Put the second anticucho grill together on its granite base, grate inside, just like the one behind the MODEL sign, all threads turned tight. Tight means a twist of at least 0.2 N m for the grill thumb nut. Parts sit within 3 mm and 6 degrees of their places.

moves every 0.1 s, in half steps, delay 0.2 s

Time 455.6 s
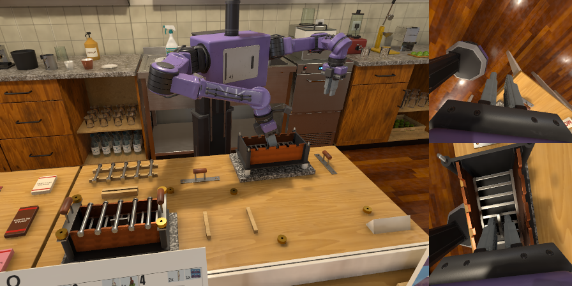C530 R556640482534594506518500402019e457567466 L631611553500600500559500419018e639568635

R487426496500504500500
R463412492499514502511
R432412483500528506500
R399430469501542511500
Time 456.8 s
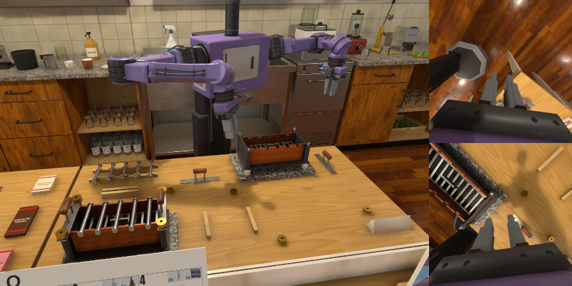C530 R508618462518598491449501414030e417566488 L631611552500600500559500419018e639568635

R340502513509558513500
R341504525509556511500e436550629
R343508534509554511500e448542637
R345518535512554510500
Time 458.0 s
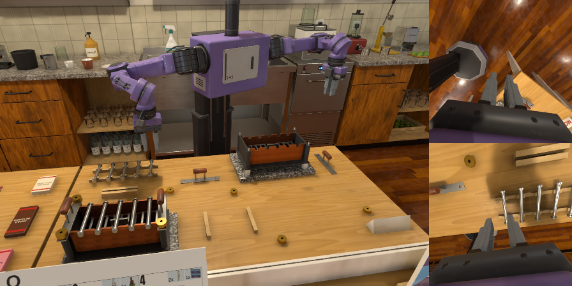C530 R438638469501600500401501484030e398585543 L631611553500600500559500419018e639568635

hold
hold
hold
hold
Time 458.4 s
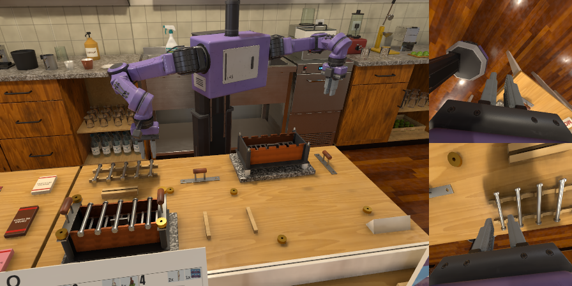C530 R437643469500600501401500486030e398586543 L631611553500600500559500419018e639568635

hold
hold
R501500498
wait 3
R500510500
R499524502
R499544502
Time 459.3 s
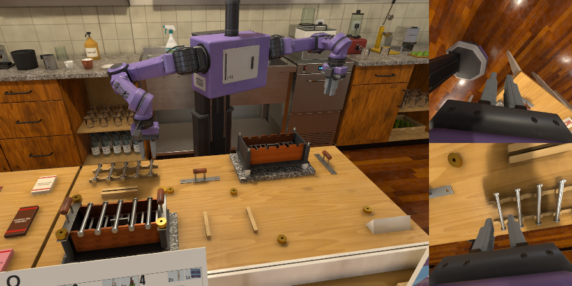C530 R437643469500600500401500486030e398586543 L631611553500600500559500419018e639568635

R499560502
R501566502498500499500
R501560502
R499542502
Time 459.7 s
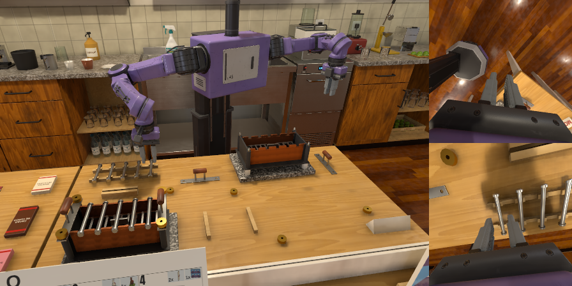C530 R437649469500600501401500486030e399588543 L631611553500600500559500419018e639568635

R500526500
R500512500
hold
hold
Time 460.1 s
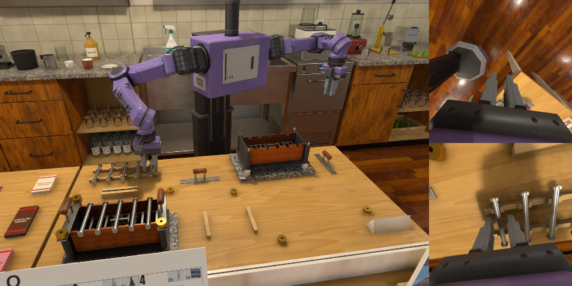C530 R437658469500600500401500486030e399590543 L631611553500600500559500419018e639568635

R500500500500500500470
hold
hold
hold
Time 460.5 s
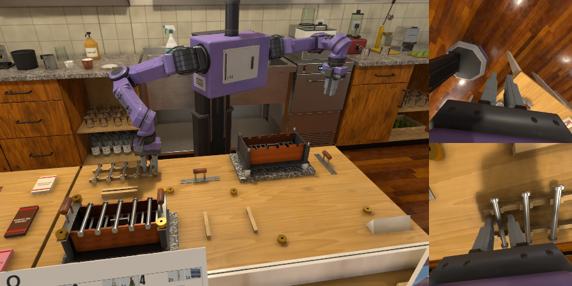C530 R437659469500600500401500486009e399590543 L631611553500600500559500419018e639568635

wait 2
R502486501
R506466502
R516434502
R530406504
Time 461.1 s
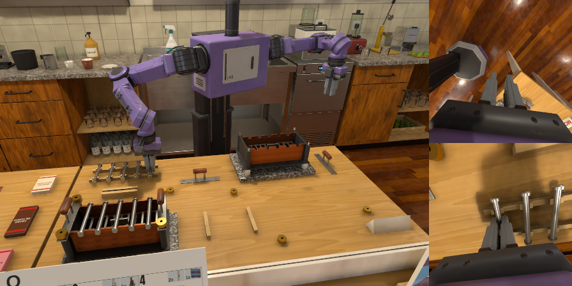C530 R437657469500600500401500486009e399590544 L631611552500600500559500419018e639568635

R546386505
R561376505
R576380503
R592390499
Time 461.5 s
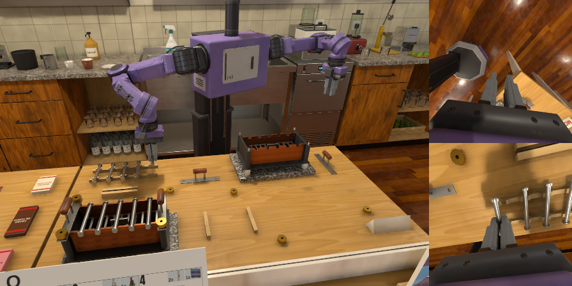C530 R441643470500600499401500486009e398587542 L631611553500600500559500419018e639568635

R610412492
R625432486500498500500
R637454481
R641472478
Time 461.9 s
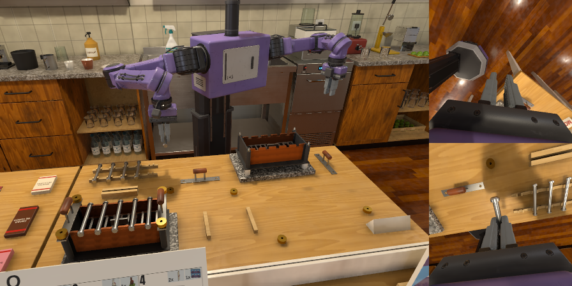C530 R457624470500600499401500486009e398583528 L631611553500600500559500419018e639568635

R646484477
R646492477
R647496480
R649500486
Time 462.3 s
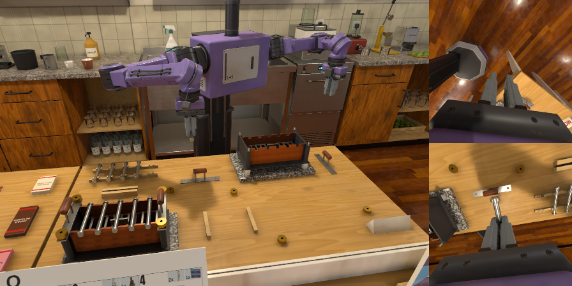C530 R484617466499600500401499485009e410571495 L631611552500600500559500419018e639568635

R650500499499498498500
R649500511e627454418
R647498525e632468431
R645500537e632476444
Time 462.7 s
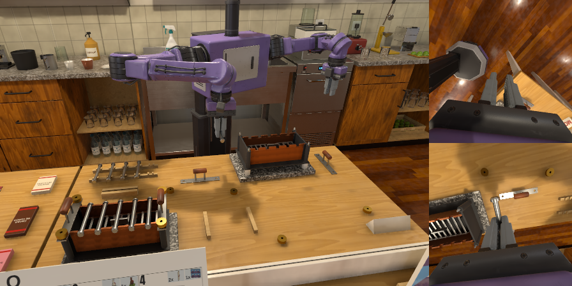C530 R510617464499600499401499484009e431558477 L631611552500600500559500419018e639568635

R642500549
R639500558
R638500562501498496500
R638500562
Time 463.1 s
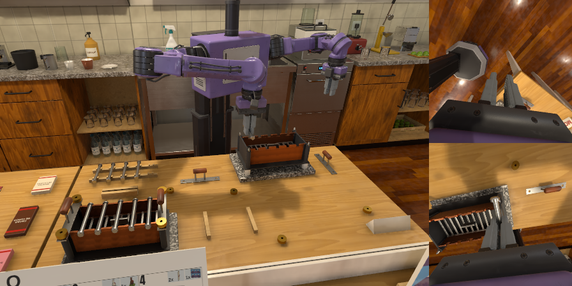C530 R532617469499600499401499484009e449555470 L631611552500600500559500419018e639568635

R638502554
R635506545
R616518531
R592528520
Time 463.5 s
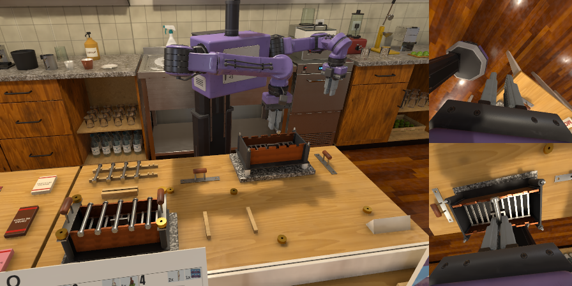C530 R557617480499600500402499483009e474553468 L631611553500600500559500419018e639568635

R557530510499500498500
R528526504
R508518500
hold
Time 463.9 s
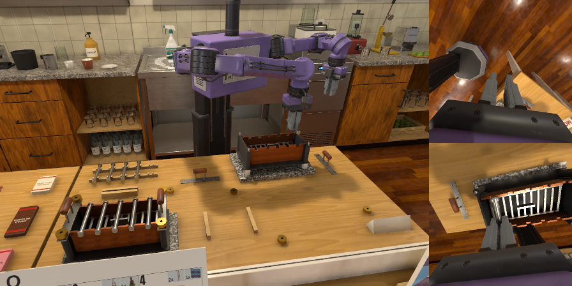C530 R574621484500600500402500483009e492556471 L631611553500600500559500419018e639568635

hold
hold
R500506500
R500512500
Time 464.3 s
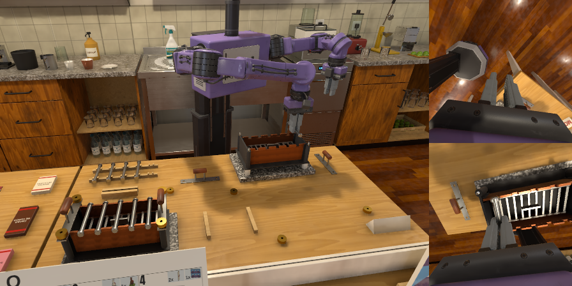C530 R575624484500600499402500483009e493557471 L631611553500600500559500419018e639568635

R499526502
R499534502
R499536502
R499530502
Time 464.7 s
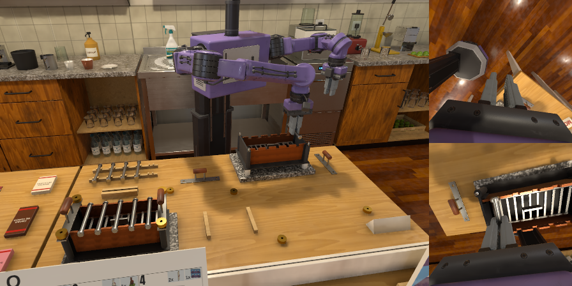C530 R575626484500600499402500483009e493558471 L631611553500600500559500419018e639568635

R499524502500498500500
R500520500
R500516500
R498514499
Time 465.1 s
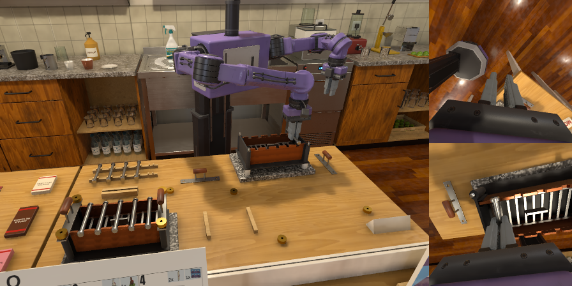C530 R575632485500600500402500482009e494561470 L631611553500600500559500419018e639568635

R498514501
R498514499
R501508498
hold
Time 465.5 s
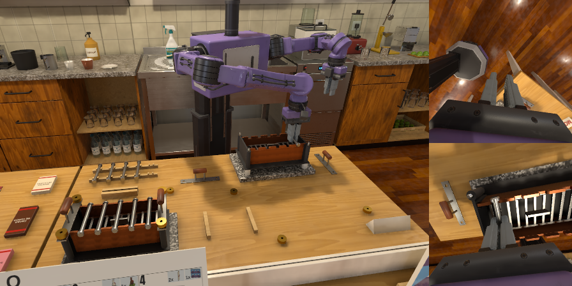C530 R575634485500600499402500482009e494562470 L631611553500600500559500419018e639568635

hold
R500502500499500502510
R500502500
hold
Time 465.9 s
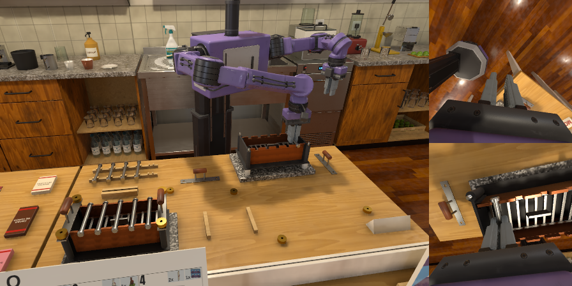C530 R575635484500600500402500482009e494563470 L631611553500600500559500419018e639568635

hold
R500496500
R498484499
R496468501500500500511
R482442499
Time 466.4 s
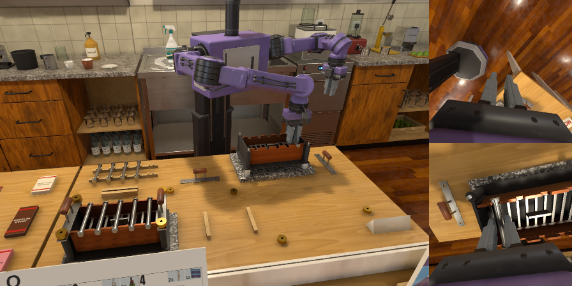C530 R575635484499600500402499482019e494562470 L631611553500600500559500419018e639568635

R464420496
R433408493500502500500
R407408490
R383422487
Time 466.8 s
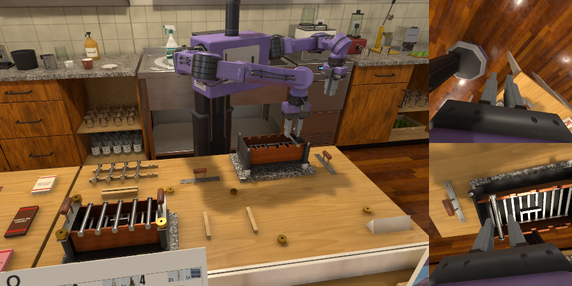C530 R572626484499600500402499482030e491558470 L631611553500600500559500419018e639568635

R369440486
R359460485
R354474486
R352486485501502502500
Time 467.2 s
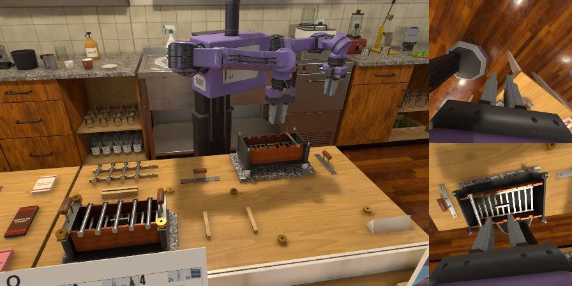C530 R551611482500600499402500483030e465550468 L631611553500600500559500419018e639568635

R351494484
R351498484
R350500486
R350500486
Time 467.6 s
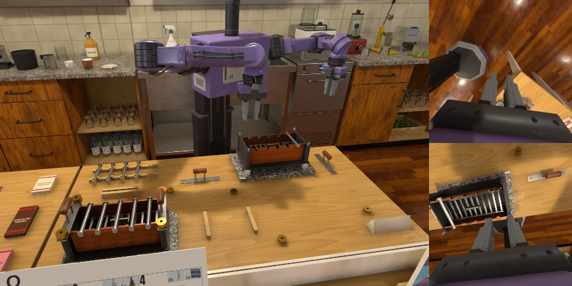C530 R528608479500600499401500483030e444551472 L631611553500600500559500419018e639568635

R352500487499502502500
R352500485
R352502487
R352502485e423594624
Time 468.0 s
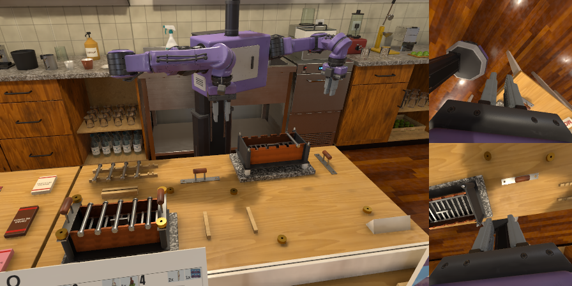C530 R498608476501600499401501484030e413566491 L631611553500600500559500419018e639568635

R352502487e440572629
R350504486e452546632
R350510486501502504500e462528633
R352522485
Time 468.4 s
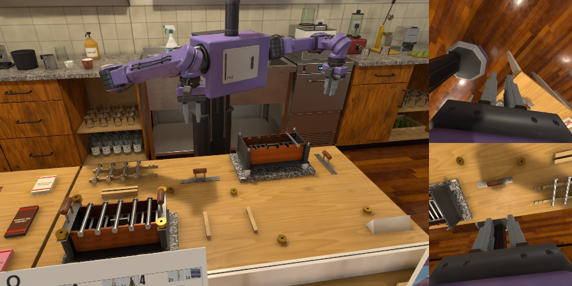C530 R476608473501600499401501484030e403579508 L631611553500600500559500419018e639568635

R357534484
R365556484501502502500
R375576485
R391596490
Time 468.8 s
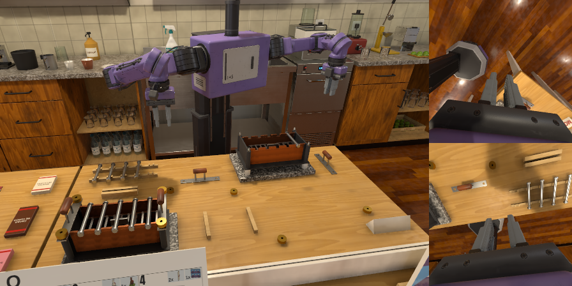C530 R447613470501600499401501485030e398584536 L631611553500600500559500419018e639568635

R407606492
R431606495
R451594496
R472570496
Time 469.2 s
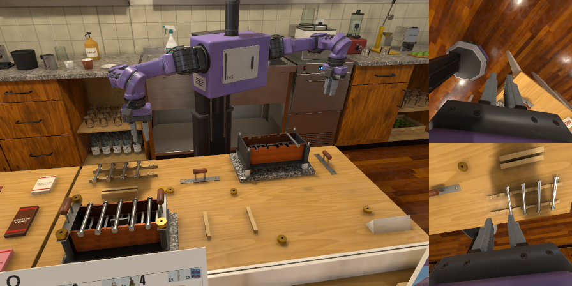C530 R429629468501600500401501486030e399589546 L631611553500600500559500419018e639568635

R486546498
hold
R499510502
hold
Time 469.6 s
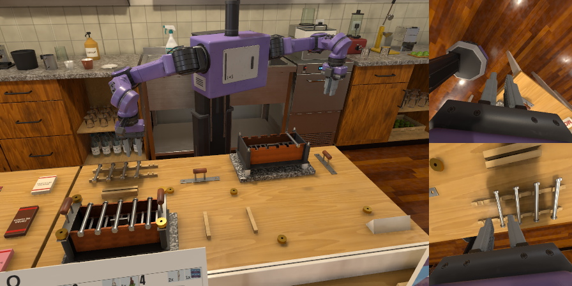C530 R424641468500600500401500485030e400591548 L631611553500600500559500419018e639568635

hold
hold
R501510498
R502526499
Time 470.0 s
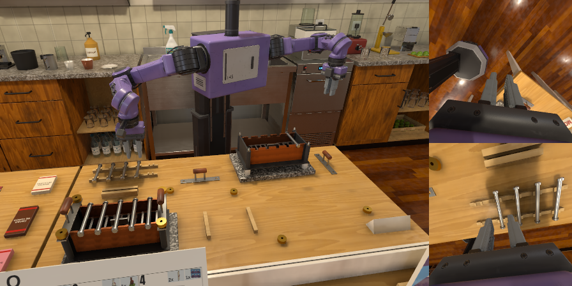C530 R424642468500600500401500486030e400592549 L631611553500600500559500419018e639568635

R502548499
R502564501
R502568501
R502562501e501504498
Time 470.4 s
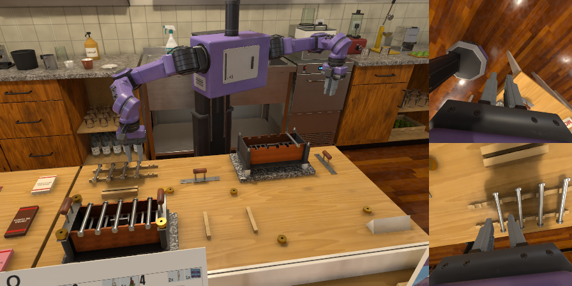C530 R424647468500600500401500486030e401593548 L631611553500600500559500419018e639568635

R500544500e497492497
R500526500e495486495
R500510500
hold
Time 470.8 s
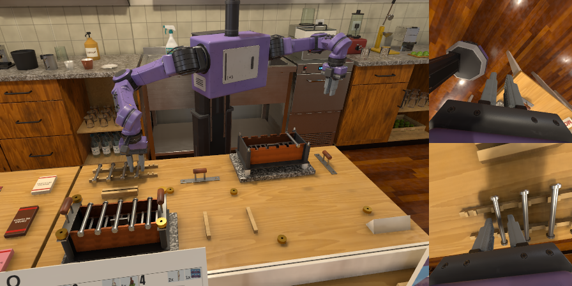C530 R425657468500600500401500486030e401594548 L631611553500600500559500419018e639568635

hold
hold
R500500500500500500470
hold
hold
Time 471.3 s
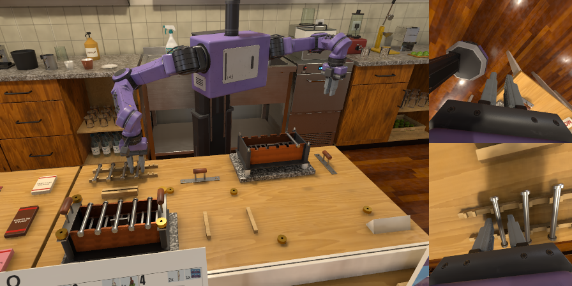C530 R424658468500600500401500486030e401593548 L631611553500600500559500419018e639568635

hold
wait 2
R502486501
R504466501
R514430502
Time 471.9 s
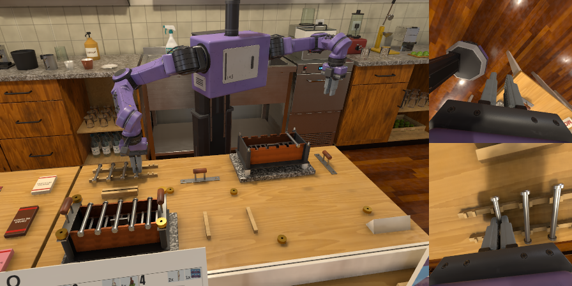C530 R424658468500600500401500486009e401593548 L631611553500600500559500419018e639568635

R526400503
R543376504
R555366505
R567366507
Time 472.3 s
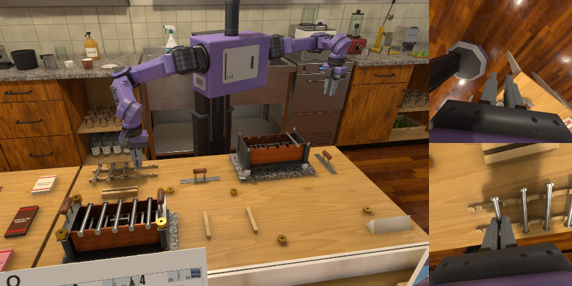C530 R426648468500600499401500486009e400590548 L631611552500600500559500419018e639568635

R579372508502498501500
R597388511
R615406512
R632432513
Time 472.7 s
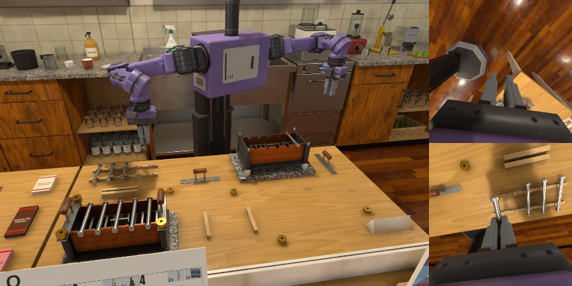C530 R437625469500600499401499485009e398584542 L631611553500600500559500419018e639568635

R642454513
R649476516
R651488516501498498500
R653496517
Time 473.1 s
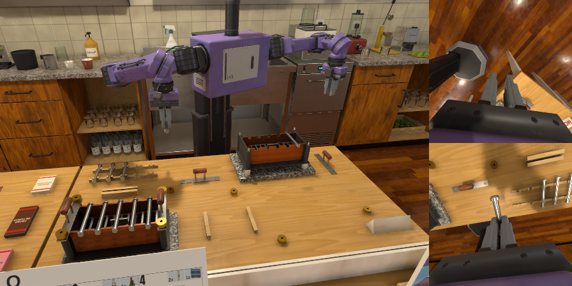C530 R462610472499600500401499485009e400579517 L631611553500600500559500419018e639568635

R653498517
R655498517
R655500517499500498500
R655500517e628424393
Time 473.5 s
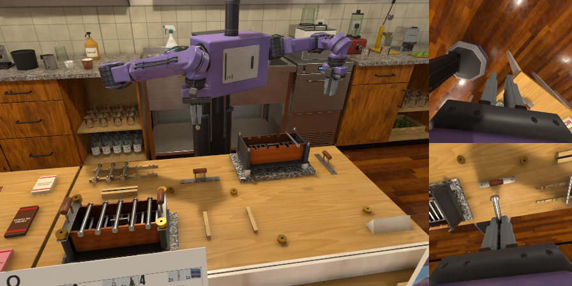C530 R486610474499600500401499484009e408572498 L631611552500600500559500419018e639568635

R655500517
R657502518
R657504518
R655508517501498496500
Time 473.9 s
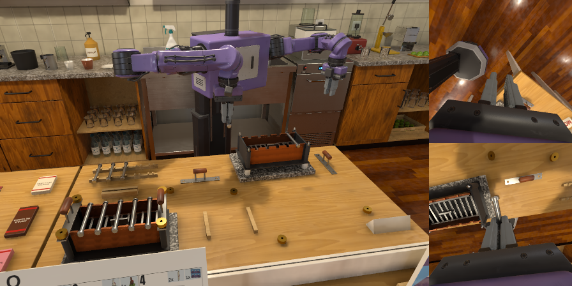C530 R516609477498600500401498484009e437555475 L631611553500600500559500419018e639568635

R655512517
R651524516
R643536516
R617550513499500498500
